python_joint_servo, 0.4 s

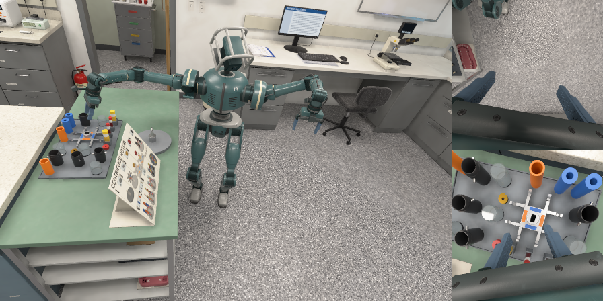R joints 76 93 -62 73 -104 86 29, 370 -714 178, 23 -28 -93, -76 -64 1, 58. L joints 11 115 4 99 117 -101 11, 335 473 285, 0 0 -100, 0 100 0, 110. Torso joints 378. Base. Camera 1481 49 1034, -76 1 -65, -9 99 13
right.servo_j([1.327, 1.616, -1.078, 1.276, -1.820, 1.498, 0.508])
right.gripper.move(0.058)
left.servo_j([0.196, 2.008, 0.073, 1.736, 2.049, -1.758, 0.185])
left.gripper.move(0.110)
torso.move(0.378)
base.move(0.000, 0.000, 0.000)

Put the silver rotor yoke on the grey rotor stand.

right.servo_j([1.210, 1.503, -1.159, 0.975, -1.682, 1.345, 0.211])
